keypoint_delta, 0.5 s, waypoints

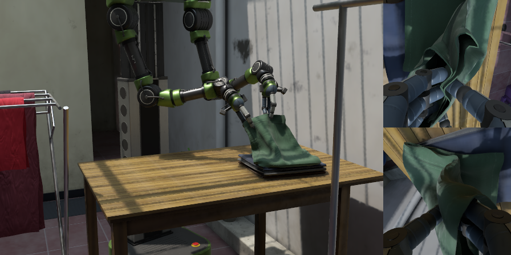R 250 338 1856, 51 78 -35, 3 39 92, 0, tips 0 -8 147, 12 7 148, -12 6 148. L 333 300 1877, 0 93 -36, 22 -35 -91, 0, tips 0 6 146, 12 -8 148, -12 -9 147. Base. Camera 1328, 0 18 98, 100 1 0

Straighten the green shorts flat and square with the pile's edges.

R511467484468524511460524511t500521490i500484492m500485493 L500500500t500481490i500515493m500515493
